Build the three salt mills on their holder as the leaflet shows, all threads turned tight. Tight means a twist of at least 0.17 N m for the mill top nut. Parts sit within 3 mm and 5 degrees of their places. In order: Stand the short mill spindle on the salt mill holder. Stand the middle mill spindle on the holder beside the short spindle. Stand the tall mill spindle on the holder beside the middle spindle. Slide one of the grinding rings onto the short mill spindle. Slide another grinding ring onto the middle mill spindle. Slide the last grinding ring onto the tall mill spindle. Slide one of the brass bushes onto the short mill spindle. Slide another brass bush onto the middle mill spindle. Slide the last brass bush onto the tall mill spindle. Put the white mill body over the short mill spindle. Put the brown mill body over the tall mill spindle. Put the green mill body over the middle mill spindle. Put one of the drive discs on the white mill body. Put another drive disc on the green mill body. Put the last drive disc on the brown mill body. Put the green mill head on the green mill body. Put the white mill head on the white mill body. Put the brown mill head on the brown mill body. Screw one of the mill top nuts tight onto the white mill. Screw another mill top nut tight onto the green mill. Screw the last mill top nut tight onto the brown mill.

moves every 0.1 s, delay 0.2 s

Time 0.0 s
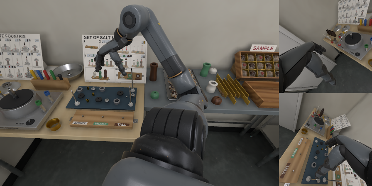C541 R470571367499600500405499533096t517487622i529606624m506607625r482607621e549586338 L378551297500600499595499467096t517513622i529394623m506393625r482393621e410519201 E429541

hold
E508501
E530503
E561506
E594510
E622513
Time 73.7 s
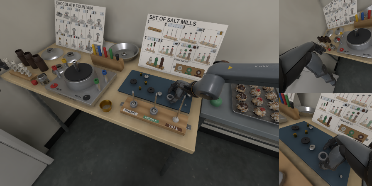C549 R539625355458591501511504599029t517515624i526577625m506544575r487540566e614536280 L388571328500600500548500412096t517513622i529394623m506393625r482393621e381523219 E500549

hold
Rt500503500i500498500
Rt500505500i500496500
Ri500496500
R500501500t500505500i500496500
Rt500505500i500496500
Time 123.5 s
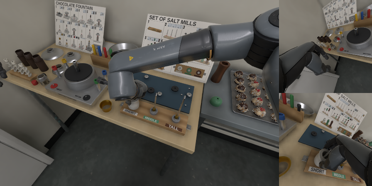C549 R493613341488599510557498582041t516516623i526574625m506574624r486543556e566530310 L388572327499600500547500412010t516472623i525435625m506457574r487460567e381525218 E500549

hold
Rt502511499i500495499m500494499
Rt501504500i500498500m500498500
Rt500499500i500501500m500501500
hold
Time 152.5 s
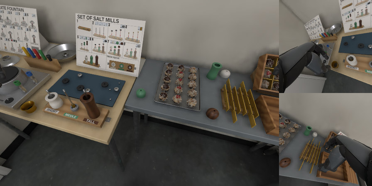C548 R614571328501600501548499588063t516507624i527586625m506586625r487540566e623533219 L387572327499600500548500412010t516472623i525435625m506457574r487460567e381525218 E500549

R501500498 L501499500 B501498545
B500498540
B500498534
B501498527
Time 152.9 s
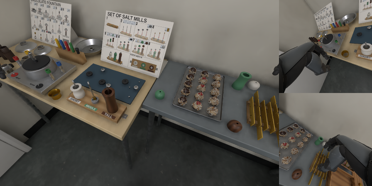C548 R614571328501600501548499588063t516507624i527586625m506586625r487540566e623533219 L388572327499600500548500412010t516472623i525435625m506457574r487460567e381525218 E500549

B501498521
B500498515
R501500499500501500500 L501500501 B500498508
Re501505500
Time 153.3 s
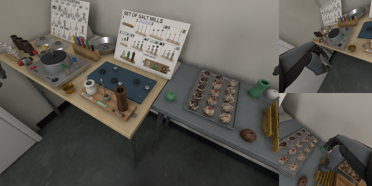C548 R614571328501600501548499588063t516507624i527586625m506586625r487540566e623533219 L388572327499600500548500412010t516472623i525435625m506457574r487460567e381525218 E500549

L501500500
hold
hold
L499500500500501500500
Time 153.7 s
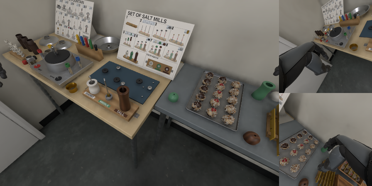C548 R614571327501600501548499588063t516507624i527586625m506586625r487540566e623534219 L388572327499600500548500412010t516472623i525435625m506457574r487460567e381525218 E500549

hold
R500500500
hold
hold
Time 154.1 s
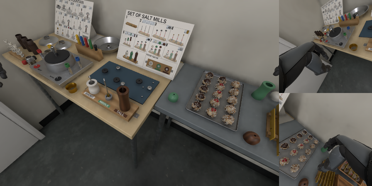C548 R614571327501600501548499588063t516507624i527586625m506586625r487540566e623534219 L388572327499600500547500412010t516472623i525435625m506457574r487460567e381525218 E500549

R510503507501502501500 B500500500
R521507515501505502500
R532512522502507502500
R539514527503509502500
R542515528503509503500
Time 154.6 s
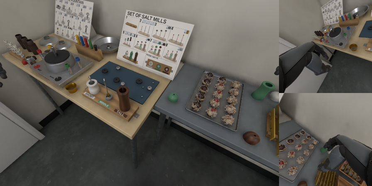C548 R618572331499600502551499586063t516507624i527586625m506586625r487540566e623533221 L388572327499600500547500412010t516472623i525435625m506457574r487460567e381525218 E500549

R543515528503509503500
R543514529503510503500
R542515529504510503500
R541517529504509502500
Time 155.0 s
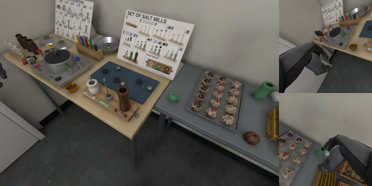C548 R636579343495600505562499578063t516507624i527586625m506586625r487540566e624529232 L388572327499600500547500412010t516472623i525435625m506457574r487460567e381525218 E500549

R539520527503509502500
R527528520503507501500
R513536513502504500500
R504536507
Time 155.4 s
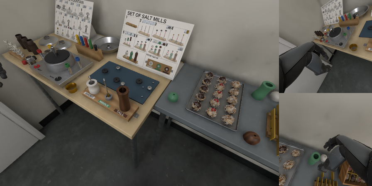C548 R653586356491599510572500569063t516507624i527586625m506586625r487540566e624527247 L388572327499600500547500412010t516472623i525435625m506457574r487460567e381525218 E500549

R499530504e498501512
R498517501
R499505500
hold
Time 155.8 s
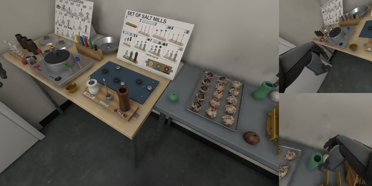C548 R656601360491599511575499566063t516507624i527586625m506586625r487540566e623528255 L388572327499600500547500412010t516472623i525435625m506457574r487460567e380525218 E500549

R500499500
hold
hold
hold
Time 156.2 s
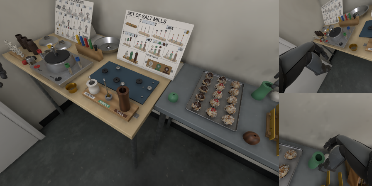C548 R656602360491599512575499566063t516507624i527586625m506586625r487540566e623528255 L388572327499600500547500412010t516472623i525435625m506457574r487460567e381525218 E500549

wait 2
R496505504
R492511507
R494514506
R497513503
R499512501
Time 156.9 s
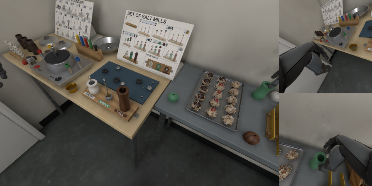C548 R654604362491599512575499566063t516507624i527586625m506586625r487540566e623528257 L388572327499600500547500412010t516472623i525435625m506457574r487460567e380525218 E500549

R500512499
R500508499
hold
hold
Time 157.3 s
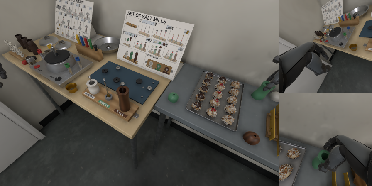C548 R654610362491599512575499566063t516507624i527586625m506586625r487540566e622530260 L388572327499600500547500412010t516472623i525435625m506457574r487460567e381525218 E500549

hold
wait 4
Rt501505500i500496500m500495500
hold
Ri500496500m500495500
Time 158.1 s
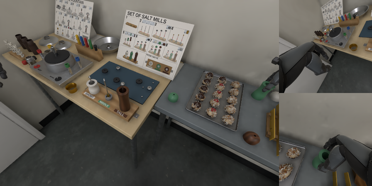C548 R654611362491599512575499566063t516507624i527586625m506586625r487540566e622530260 L388572327499600500547500412010t516472623i525435625m506457574r487460567e381525218 E500549

Rt500504500i500495500m500495500
Rt500504500i500495500m500494500
Rt500504500i500495500m500494500
Rt500504500i499495500m500494500
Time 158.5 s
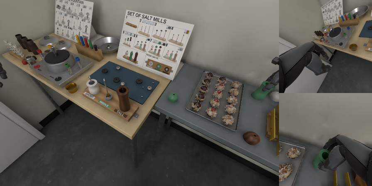C548 R654611362491599512575499566053t517512624i527581625m506580625r487540566e622530260 L388572327499600500547500412010t516472623i525435625m506457574r487460567e381525218 E500549

Rt500499500i499495500m500499500
Ri499494500
Rt500506500i500498500m500497499
Rt501514498i500497499m500493498r500500497
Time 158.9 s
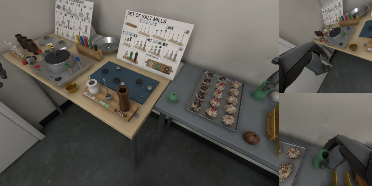C548 R654611362491599512575499566046t517514624i526576625m506575625r487540566e622530260 L388572327499600500547500412010t516472623i525435625m506457574r487460567e381525218 E500549

Rt501520497i500494498m500491497
R500493499t501517497r500500497
R500482499t501517498i499491499m500490498r500500497
R500470500r500500497
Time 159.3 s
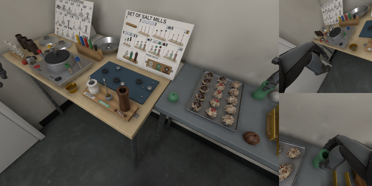C548 R654611362491599512575499566043t517515624i526575625m506574625r487540564e622530260 L388572327499600500547500412010t516472623i525435625m506457574r487460567e381525218 E500549

R500460500r500500497
R499453500
R500449500t501517497r500501497
R495448501
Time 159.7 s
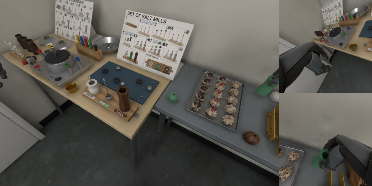C548 R654599362491599512575499566043t517515624i526574625m506574625r487540561e623528256 L388572327499600500547500412010t516472623i525435625m506457574r487460567e380525218 E500549

R488450500
R476457499r500501499
R462468499
R453480499500499501500
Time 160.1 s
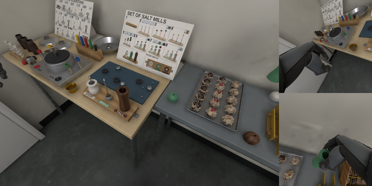C548 R651577362491599512575499566043t517515624i526574625m506574625r487541558e623525251 L388572327499600500547500412010t516472623i525435625m506457574r487460567e380525218 E500549

R448490499
R447496499500499500500r500501499
R446498498
R446498498499499501500e496492506
